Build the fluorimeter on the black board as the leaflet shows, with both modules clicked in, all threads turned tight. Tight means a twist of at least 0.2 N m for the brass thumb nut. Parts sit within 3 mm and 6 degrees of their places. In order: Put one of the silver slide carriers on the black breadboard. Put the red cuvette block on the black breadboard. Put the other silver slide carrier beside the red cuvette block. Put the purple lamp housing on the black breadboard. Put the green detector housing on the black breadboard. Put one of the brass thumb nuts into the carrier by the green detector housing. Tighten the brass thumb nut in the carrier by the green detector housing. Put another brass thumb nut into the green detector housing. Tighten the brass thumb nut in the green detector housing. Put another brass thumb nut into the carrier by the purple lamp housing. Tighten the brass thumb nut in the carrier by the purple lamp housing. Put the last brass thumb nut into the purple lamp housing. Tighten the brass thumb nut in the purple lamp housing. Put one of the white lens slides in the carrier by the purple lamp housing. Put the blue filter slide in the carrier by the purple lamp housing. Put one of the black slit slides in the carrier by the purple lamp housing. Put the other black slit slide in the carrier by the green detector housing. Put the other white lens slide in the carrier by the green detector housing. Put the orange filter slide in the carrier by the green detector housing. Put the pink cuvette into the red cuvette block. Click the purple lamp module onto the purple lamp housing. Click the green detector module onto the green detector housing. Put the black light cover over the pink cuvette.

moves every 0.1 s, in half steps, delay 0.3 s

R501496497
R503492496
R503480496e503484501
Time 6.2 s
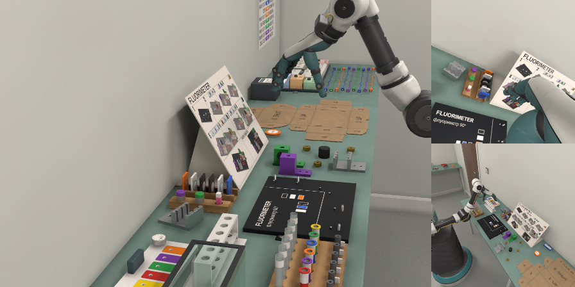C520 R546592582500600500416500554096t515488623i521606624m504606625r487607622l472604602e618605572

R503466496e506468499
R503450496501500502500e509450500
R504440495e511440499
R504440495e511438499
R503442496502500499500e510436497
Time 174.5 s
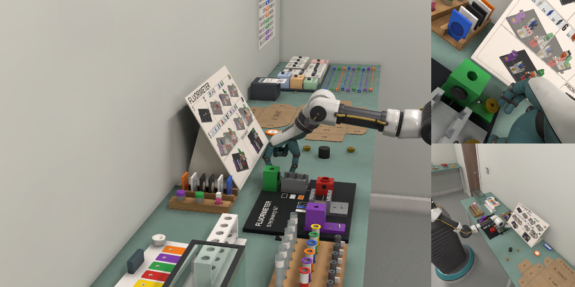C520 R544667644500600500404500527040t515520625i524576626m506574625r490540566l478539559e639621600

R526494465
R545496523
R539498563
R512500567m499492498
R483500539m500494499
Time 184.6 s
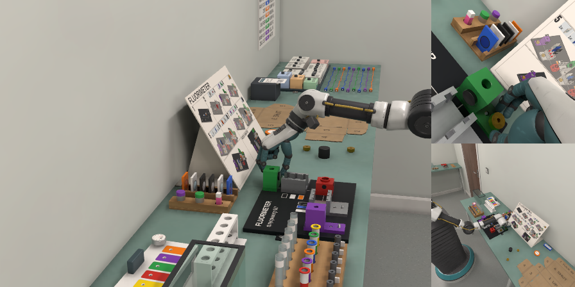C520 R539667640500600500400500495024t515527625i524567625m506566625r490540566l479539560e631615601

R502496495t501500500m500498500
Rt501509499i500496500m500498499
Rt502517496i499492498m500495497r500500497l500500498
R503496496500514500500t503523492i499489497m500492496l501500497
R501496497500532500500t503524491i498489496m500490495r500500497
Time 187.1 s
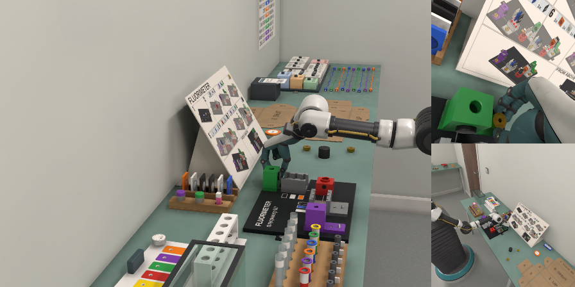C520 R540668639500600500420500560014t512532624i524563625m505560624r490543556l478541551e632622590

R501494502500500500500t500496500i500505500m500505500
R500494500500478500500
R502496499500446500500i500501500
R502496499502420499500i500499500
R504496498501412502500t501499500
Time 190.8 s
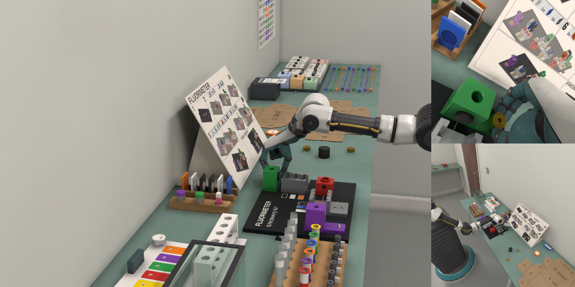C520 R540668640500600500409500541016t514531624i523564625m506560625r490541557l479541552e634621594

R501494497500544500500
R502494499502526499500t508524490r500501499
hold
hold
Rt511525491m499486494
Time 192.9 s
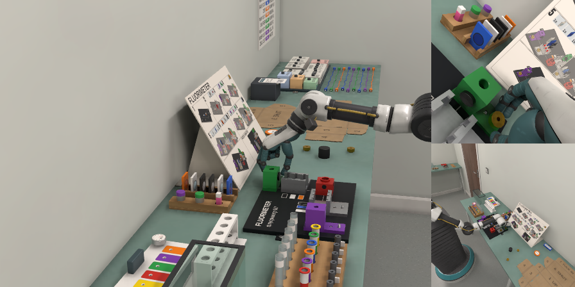C520 R539668640500600500400500501028t514525624i523568625m506568625r490540560l478539556e632617600

Rt501506500i500497500m500495500r500501504l500500502
Rt500505500
R500496496t500505500i500496500m500495500
Rt500504500i500502500m500495500
R501496493t500499500i500502500m500495500
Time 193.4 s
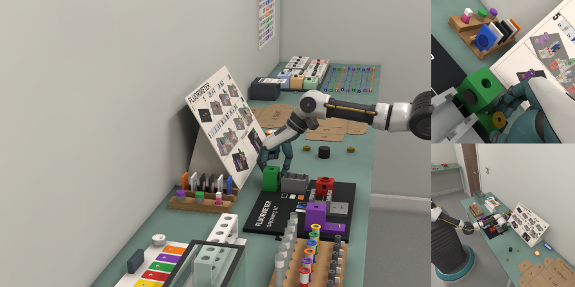C520 R540668640500600500400500498023t515528624i524567625m506566625r490540565l478539559e632616601

Rt501502499i500499500m500499500
Rt502513496i499493499m500495497r500500498l501500499
Rt503523492i499488497m500491495r500500497l501500497
R503496496500504500500t503529489i498487496m499487494r500500497
R503494496500522500500r500500497l501500497
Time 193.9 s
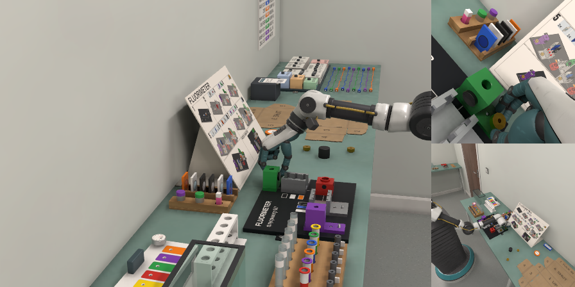C520 R539668640500600500400500499020t515529624i524566625m506562626r490540566l478539559e632616600

R502494495500540500500r500500497
R500494496500552500500t503519494i499491498m500492497r500500497l500500498
R501494497500548500500t505521493i499490497m501490496r500500497l500500498
R501494497501534502500t507524491i498489496m501489495l500500498
Rt508526490i498487496m500488494r500501497l500501498
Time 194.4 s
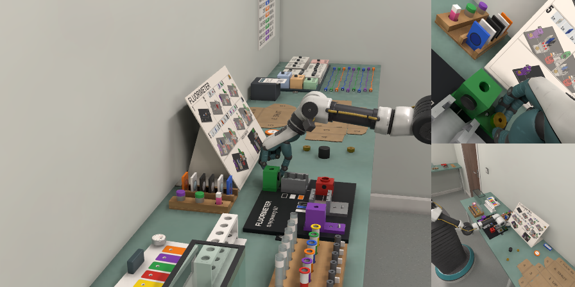C520 R540668639500600500401500514015t512532624i523564625m505561625r490540561l479539555e633618599

Rl500501498
Ri498488496m499488494
Rt509526490r500501499l500501499
R500494496500512500500
R500494496500530500500
R500496496500546500500m499489495r499501499
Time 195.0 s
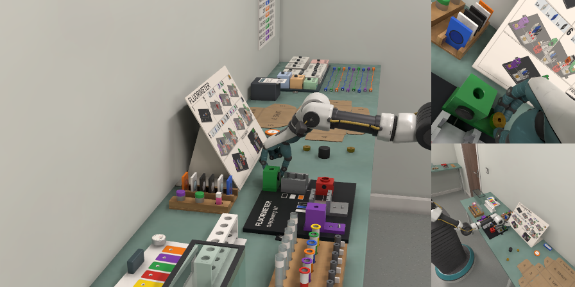C520 R540668640500600500406500533014t512533624i525564625m506560624r490541557l479540552e634621595

R499496494500552500500t510526489i497487495
R500494496500544500500
R497494495
Rt513524490i497485495m500493497r500501499
hold
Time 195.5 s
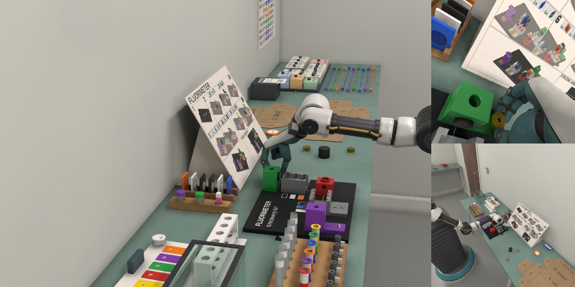C520 R540668640500600500416500554012t510534623i524564625m506558624r490542556l478541551e633622591

hold
R495494496t510517494i498489497m500497499
R496494497t503505499i500497499m500499500
Rt500499500i500501500m500501500
R496494497500494500500t500497500i500503500m500503500
R498494496500464500500t501495500i500506500m500507500r500499501
R501496497500428500500t504493500i500506500m500511501r500499502l501498503
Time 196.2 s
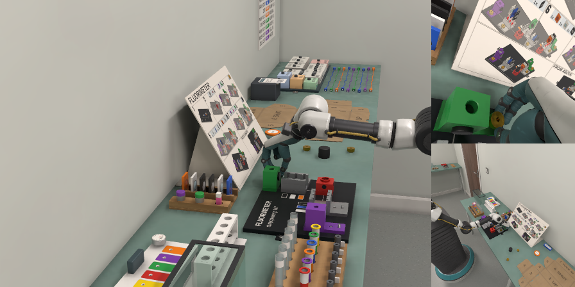C520 R540668640500600500422500563012t510533623i523565625m506556623r490543556l478541551e632622590

R502496499500406500500t506494501i500501501m501511502r500498506l501498505
R503496501500404500500m501506502
R502492499499432503500t502499501i500498500r500500502
R501494497499466503500t500501500m500499500r500500502l500500502
R503494496498490501500t500501500m500499500r500500502
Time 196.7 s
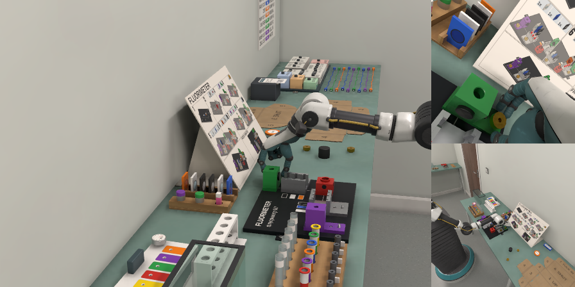C520 R539668640501600500403501524030t514525624i523570626m506569625r490541560l479539555e633620595

Rl500500502
Rr500500502l500500502
Rr500500502
Rt500505500i500495500m500495500r500499502
R501496497l501500501
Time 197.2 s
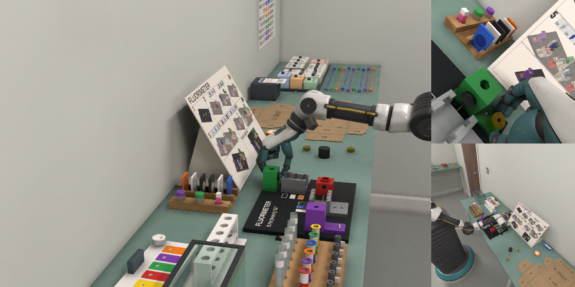C520 R539667640500600500400500502029t515525624i523569625m506568625r490541564l478539558e632616600

R502496495t500505500i500495500m500495500r500500501
Rt500504500i500501500m500495500
R503498494t500499500m500495500
R502498495t501501500i500497500m500499500
Rt501511497i499492498m500495497r500500499l500500499
Rt502522493i499487496m499491495r500500497l500500497
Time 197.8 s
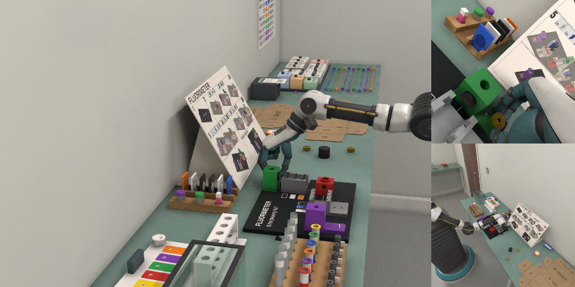C520 R539667640500600500400500502020t515529625i524566626m506563626r490540566l479539560e632616600

R503496496500508500500t503529489i498485495m499487494
R503494496500528500500t502521493i499490497m499490496r500500497l501500497
R503494496500544500500t502519493i498491497m500491496r500500497l501501497
R501494497502552499500
R501494497503544501500t505521493i498489497m500490496r500500497l500500498
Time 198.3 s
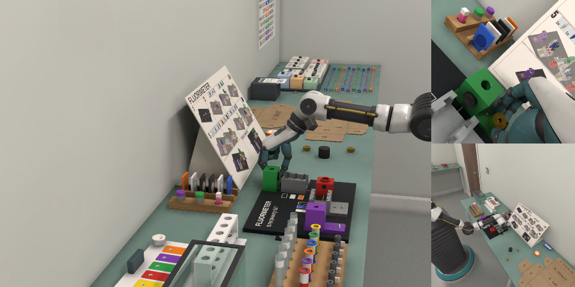C520 R539668640500600500400500503016t515531624i524563625m506561625r490540564l479539557e632617600

R501494497501528502500t506524491i497487496m500489495l500500498
Rt508526490i497486495m500488495r500501497l500500498
R501494497500502500500l500501498
Rt509526490r500501498
R500494496500502500500r500501498l500501499
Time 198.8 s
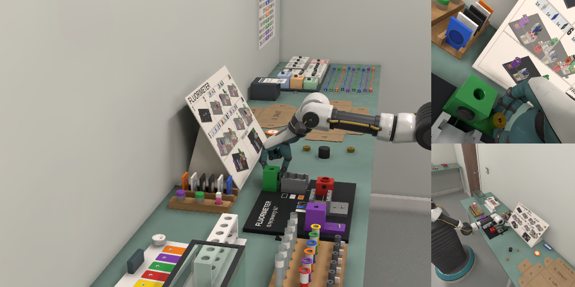C520 R540668639500600500406500535015t511532624i524563625m506561625r490540559l479540554e634621595

R500494496500518500500
R500494496500536500500
R500494496500550500500t510527489r499502499l500501499
R500494496500552500500
R500494496500538500500
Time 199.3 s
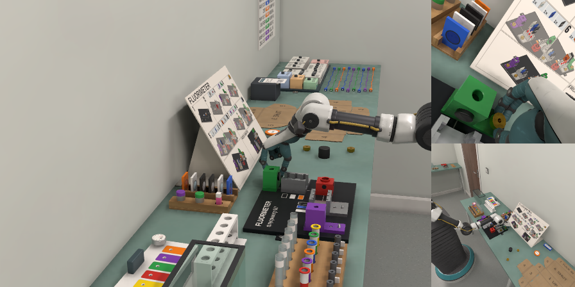C520 R539668640500600500408500539015t511532624i524563625m507560625r490542556l478541551e634621594

Rt514526489m498488494
R500494496501506502500
Rt514525490i498485495m499493497
Rm500496499
hold
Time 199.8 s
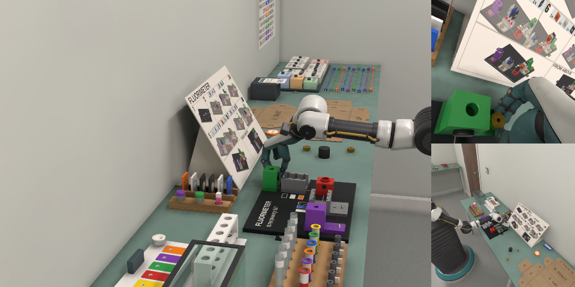C520 R540668640500600500424500565011t510534623i523563625m506557623r490543555l478542550e631622589

Rt507514495i498491497m500499499
R495494496t500501500i499499500m500500499
R496494497t500498500i500502500m500502500
Rt501497500i500504500m500503500
R498494496500484500500t502494500i500506500m500509501r500499502l500499501
R501496497499448498500t505494501i500503500m500511502r500498504l500499503
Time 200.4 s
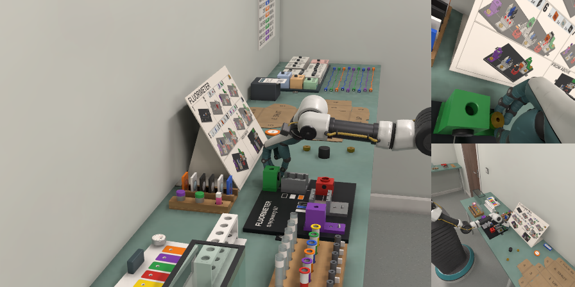C520 R540668640500600500425500566012t510532623i524564626m505555622r490543555l478542550e631622589

R502496499500418500500t506495501m501512502r501497505l501498506
R505496502500402500500m501505502r500499506l501499504
R504496500500402500500t501500500m501501501r500499503
R502494499501424502500r500500502l500500502
R501494497499456503500r500500502
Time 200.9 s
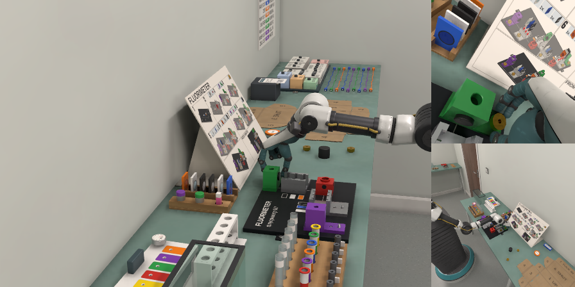C520 R539668640500600500407500537030t515524624i524569625m506569625r490541560l478540555e633621593

Rr500500502
Rr500500502l500500502
Rr500500502
hold
Ri500499500m500498500l501499501
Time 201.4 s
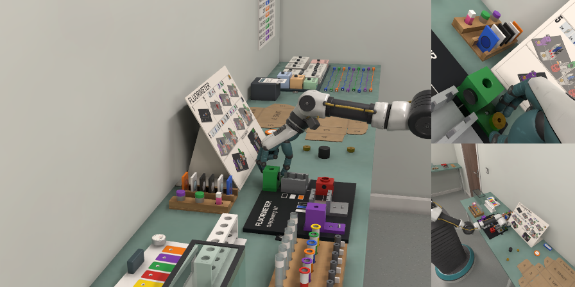C520 R539668640500600500400500494029t515525624i524569625m506569625r490540564l478540558e631615601

Rt500504500i500495500m500495500
Ri500495500m500495500
R502496495t500504500i500495500m500494500
R501496493t500504501i500500499m500494500
Rt500504500m500494499
Rt501506498i499495499m500497498
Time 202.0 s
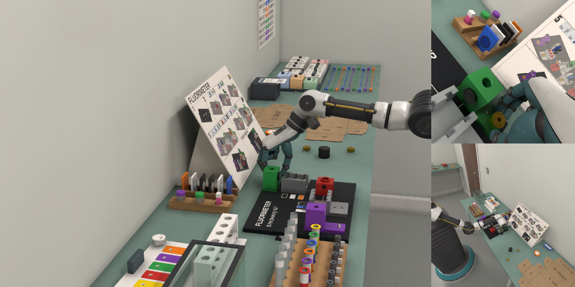C520 R539668640500600500400500495022t515528624i524566626m506564626r490540566l479539560e631615601

Rt502519493i498488497m499491495r500500497l500500498
Rt503530487i498483495m499485492
R503496496500512500500t504531486i498483494m499485492r500500497l501500497
R503494496500532500500t505531487m499484493r500500497
R502494495500548500500i496483494r500500497l501501497
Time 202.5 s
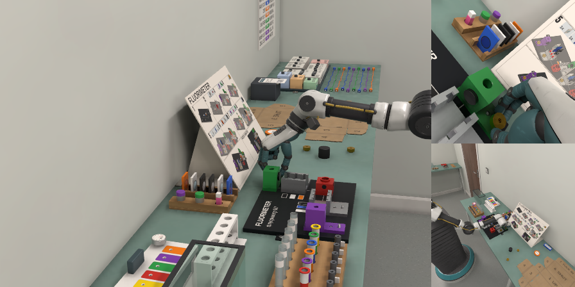C520 R539668640500600500400500495017t515530624i524563625m506561625r490540564l479539559e631615601

R502494495500554500500i496482494m500486494r500500497
R501494493500542500500t509529487m500489494r500500497l500500498
R502496495500524500500t511528487i496481493l500500498
Rt512527488r500501497l500500498
R500494491t513526489i496479492m501493497l500501498
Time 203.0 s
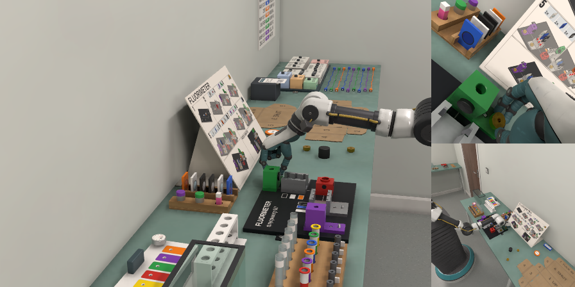C520 R540668640500600500403500523011t509535623i525563625m506557624r490540560l479540555e634619598

hold
R499494489500506500500i496478491m500496498r499501499l500501499
R499494489500522500500
R499494489500540500500t513526488m500496498r499502499l500501499
R499494489500550500500
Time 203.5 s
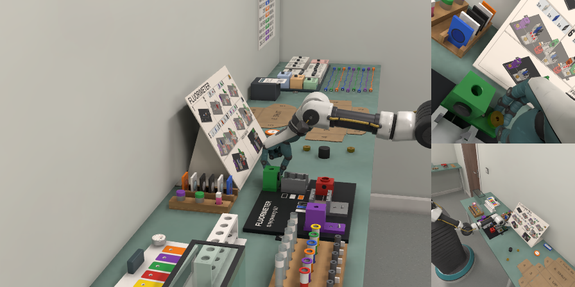C520 R540668641500600500404500529007t510536622i525564626m506553622r490541557l479541552e634620596

R497494486498550501500m500499500
R495494487499534503500
Rt508526489i499479493m499492497
hold
hold
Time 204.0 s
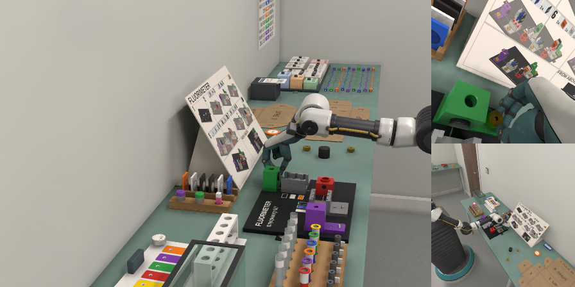C520 R540668641501600500418500557004t509539621i521564625m506551621r490543556l478542551e633622592

Rt511526488i498478492m501491495
R497496490t510521491i498482494m501494497r500500501l500500501
R498496492t509506498i499492497m501504501r500500503l501498503
Rt507490502i499503499m501515503r500498508l501497505
R497496490497494499500t507486503i500506499m500518503r500498508l500499504
